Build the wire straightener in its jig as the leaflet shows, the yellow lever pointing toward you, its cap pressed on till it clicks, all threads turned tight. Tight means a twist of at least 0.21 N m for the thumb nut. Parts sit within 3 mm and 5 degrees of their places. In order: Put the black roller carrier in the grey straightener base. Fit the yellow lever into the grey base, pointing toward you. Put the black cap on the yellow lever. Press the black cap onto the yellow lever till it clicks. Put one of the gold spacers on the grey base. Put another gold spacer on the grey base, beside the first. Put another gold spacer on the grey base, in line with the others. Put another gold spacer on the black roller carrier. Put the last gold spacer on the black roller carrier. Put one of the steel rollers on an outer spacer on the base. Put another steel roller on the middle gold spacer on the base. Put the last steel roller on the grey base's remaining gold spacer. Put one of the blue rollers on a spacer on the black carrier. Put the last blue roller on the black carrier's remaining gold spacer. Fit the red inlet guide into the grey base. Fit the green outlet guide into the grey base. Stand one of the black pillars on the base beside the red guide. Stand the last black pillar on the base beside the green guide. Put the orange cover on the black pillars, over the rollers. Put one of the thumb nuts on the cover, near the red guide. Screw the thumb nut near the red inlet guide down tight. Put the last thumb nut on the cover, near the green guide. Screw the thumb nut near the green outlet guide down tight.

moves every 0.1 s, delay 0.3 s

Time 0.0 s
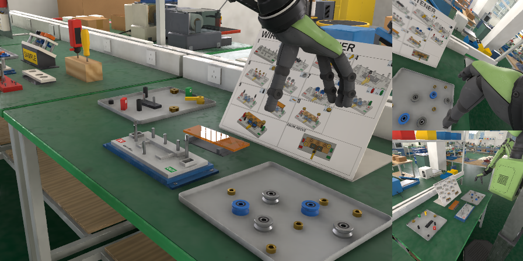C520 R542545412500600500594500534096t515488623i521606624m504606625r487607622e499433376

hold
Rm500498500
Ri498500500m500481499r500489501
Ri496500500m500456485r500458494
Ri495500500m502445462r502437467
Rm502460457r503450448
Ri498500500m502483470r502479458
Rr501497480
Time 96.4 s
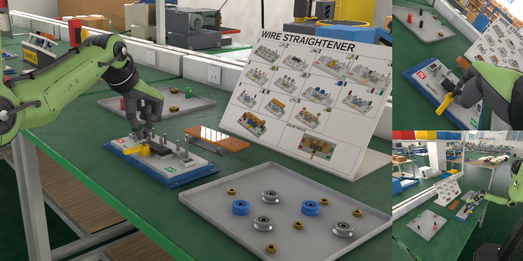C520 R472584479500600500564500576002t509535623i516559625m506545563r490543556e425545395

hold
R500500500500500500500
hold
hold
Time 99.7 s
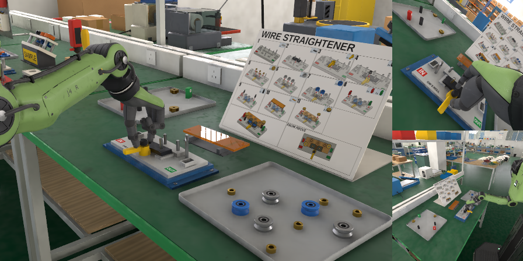C520 R472588479500600500565500576015t514525624i516569625m506543573r490540566e424545394

R499500501t501506500i500495500
R498500501
Ri500495500
R499499500500500500500t500504500i500495500
Rt500504500i500495500
R500500500t499504500i500494500
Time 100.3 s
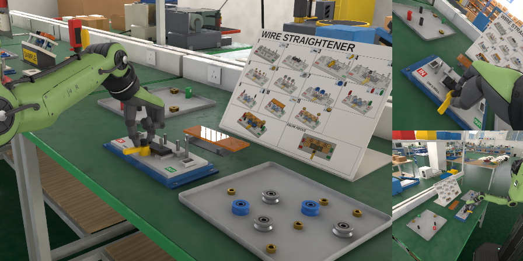C520 R472587479500600500565500576010t515529625i516565626m506544574r490540566e424545394

Rt500501499i500497499
Rt501511497i502488496m500500498r500500499
Rt502521492i504478491m500500497r500500497
R500502500t503528488i505472487m500500497
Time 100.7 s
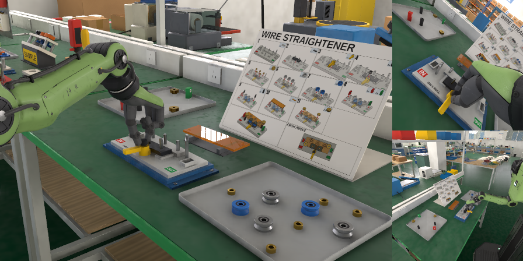C520 R472587479500600500565500576005t515533625i515562626m506544574r490540566e424545394

R500504500m500500497r500500497
R500505500i505472487m500500497r500500497
R500507500m500500497
R500509500t504526489m500500497r500500497
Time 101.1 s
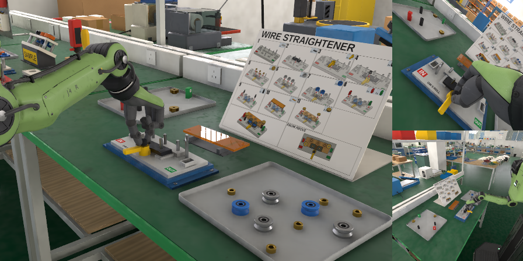C520 R472587479500600500565500576002t515534624i516560626m507544572r490540564e424545394

R500509500499499500500
R500509499t505527489m500500497r500501497
hold
Rm500500497r500501498
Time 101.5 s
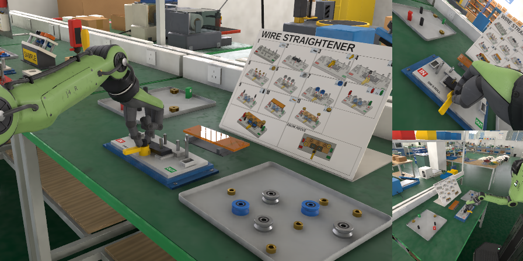C520 R472588479500600501565499576002t514534624i516559625m507544568r490541560e424545394

hold
hold
R501506499m500501498r500501499
R501502499
R501499499499501501500
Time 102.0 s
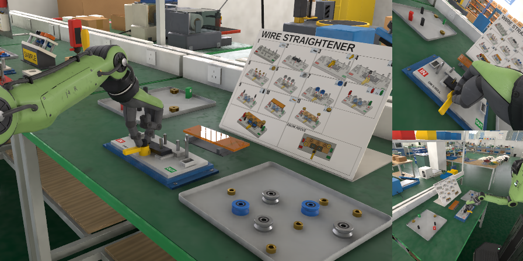C520 R472588479501600501564499577002t514535624i516559625m507544564r490542557e424545395

R500497499
R500497499
hold
hold
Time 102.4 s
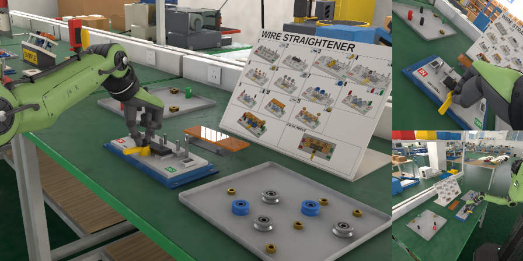C520 R472588479500600500564500577003t514534624i516559625m507545562r490543556e424545395

hold
R500497499
hold
R500497500
Rt503521491i504479490
Rt503518492i504478490m500500501
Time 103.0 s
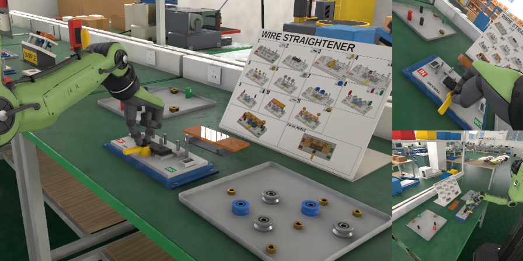C520 R472587479500600500565501576002t514535624i516560626m507545562r490543556e424545395

Rt503516493i504480491
Rt502513495i503483493
R499502498t502507497i502490495m500500502r500499503
Rt501495500i500503499m500499507r500499505
Rt501486502i499512501r500500507
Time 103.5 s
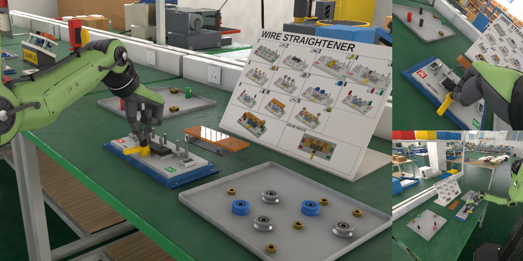C520 R472586479500600500565500576000t515541622i516554624m507545563r490543556e424545395

Rt500484503i498513502r500499506
Rt499485503i498513502m499500502r500499505
Rt499495501i499504500m499500502
R500498500m500500502
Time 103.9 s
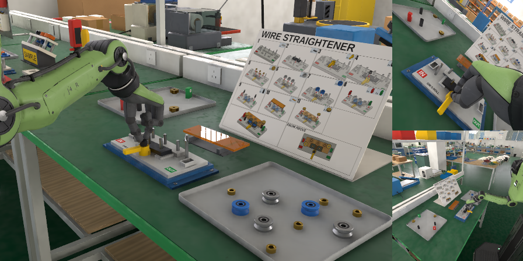C520 R472586479500600500565500576004t516534623i516561625m507544569r490542562e424545395

R495493498500499500500i500498500m500500502
R489488495500498500500m500500502
R479491492501496500500m500500502
R473499489501494500500
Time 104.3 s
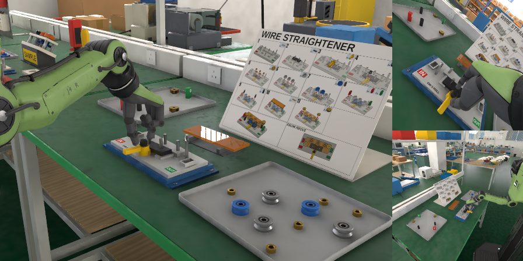C520 R472586479500600500565500576016t514525625i515568625m506544572r490541566e424545394

R473508489500494500500m500500501
R478515491500495501500
R486519494
R493518497
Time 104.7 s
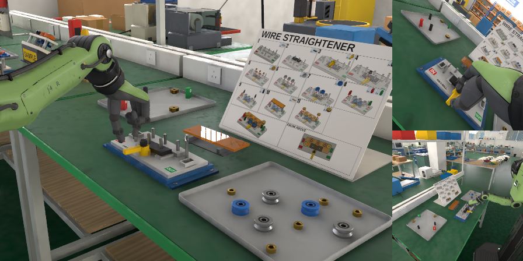C520 R463584475500600501559500580015t514526625i515567626m506544574r490541566e418544391

R498511499500499500500
R499504500
hold
hold
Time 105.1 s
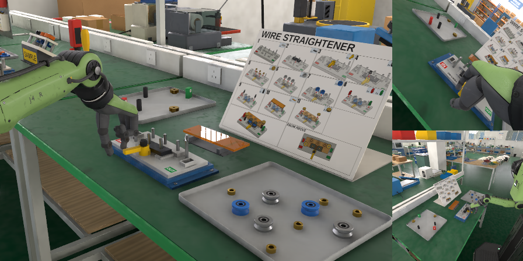C520 R458591473499600500557500582015t514526625i515567626m506544574r490541566e411543388

R501500499
R502500497500500499500
R503500495
R502500495500501500500
R502500497
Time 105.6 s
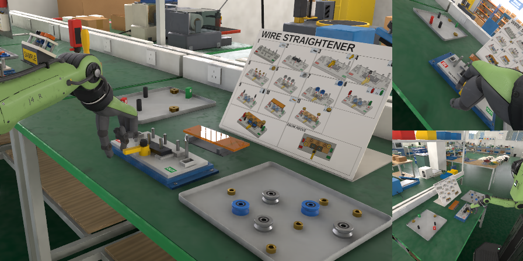C520 R458591473500600500556500583015t514526625i515567626m506544574r490541566e411543388

hold
hold
hold
R498495502500499500500
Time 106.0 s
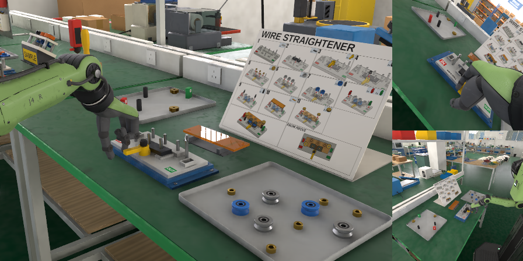C520 R459591471500600500557500582015t514526625i515567626m506544574r490541566e412542386

R497489503
R497487503
R499490501
R500494501
R500498500
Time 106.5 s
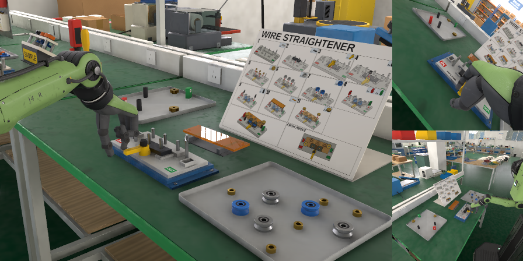C520 R458589472500600500556500583015t514526625i515567626m506544574r490541566e411542386

hold
hold
Ri500502500
Rt500492501i499511501
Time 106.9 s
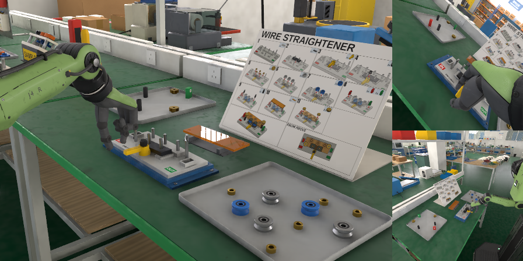C520 R458586472500600500556500583015t514526625i515567626m506544574r490541566e411543387

Rt500478501i499525501
Rt500468499i500532498
Rt501471497i501526496
Ri501514497
hold
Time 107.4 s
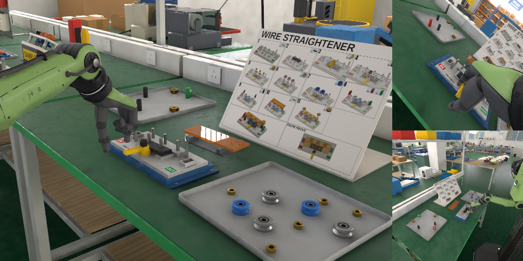C520 R458586472500600500556500583039t514511626i514586627m506544574r490541566e411542387

hold
hold
hold
R504490498500503501500t500513502i500493502
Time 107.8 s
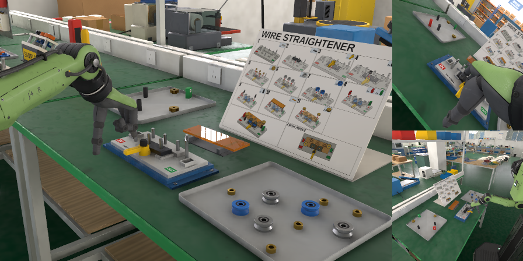C520 R458586472500600500556500583071t515489623i515606623m506544574r490541566e411542387

R511482494501507501500t500516500i500488502
R524484487500511501500t500515496i500489501
R535493480499514500500t500511490i500488495
R542498477499516499500t500512484i500489490
R542500477499516499500t501511487i501487483
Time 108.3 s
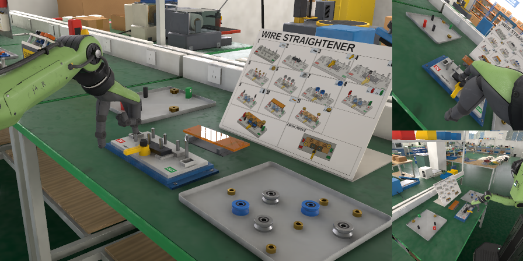C520 R461582471499600501562500579053t515502624i515596626m506544574r490541566e414542385

R541500477499516499500t501513492i501490487
R539500478500516499500t501510497i501490493
R539500477500516499500t500505499i501490498
R539499477500516498500i501495500
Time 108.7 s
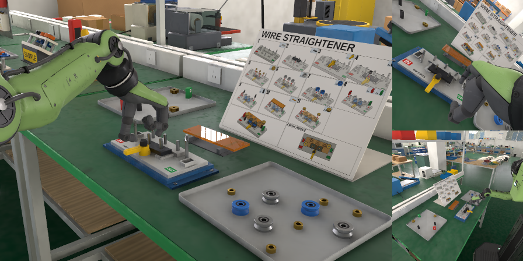C520 R477581461499600500578501563030t516517608i516579611m506544574r490541566e432538376

R539499478500516498500t500499500i501496500
R538500479500516498500i500498500
R537501479500517498500t501503500
R538501479500516497500t500503499i500496499
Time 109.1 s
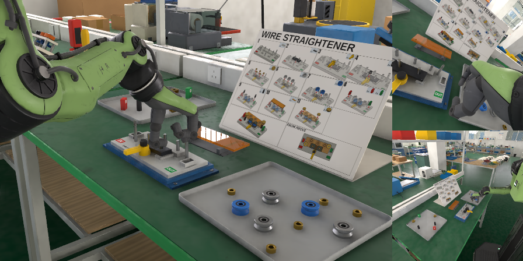C520 R493581451501600500590499543018t517524606i517569608m506544574r490541566e447530369

R540506480500516497500t500502500i500499500
R539513481499516498500t500503499i501497499
R528522485500514501500t500500501i500502500
R516527490501511503500
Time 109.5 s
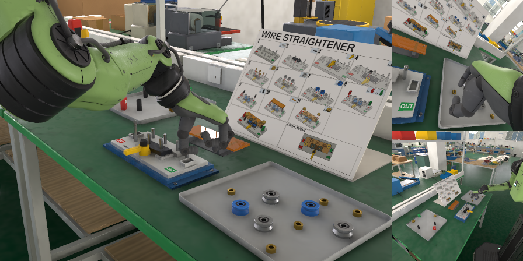C520 R508582442505600500598496521014t517526606i517566607m506544574r490541566e458523366

R507524495501508503500
R503517498500505503500
R501509500
hold
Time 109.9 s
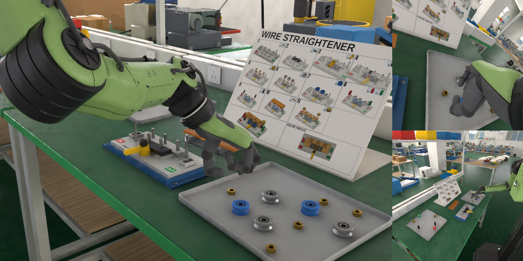C520 R518591437503600499600497504014t517527607i518567607m506544574r490541566e460525370

hold
hold
hold
R500502504500497500500
R501505508500494500500
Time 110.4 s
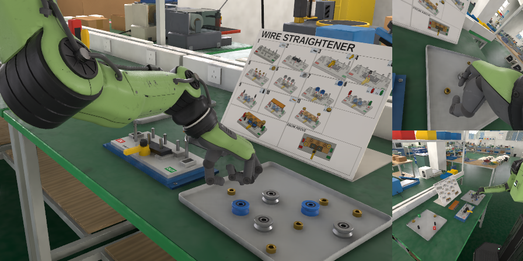C520 R518596436500600499600500499014t517526607i517568607m506544574r490541566e458527373

R501509510500491500500
R500512510500491500500
R500514507501493500500
R500513503501496500500
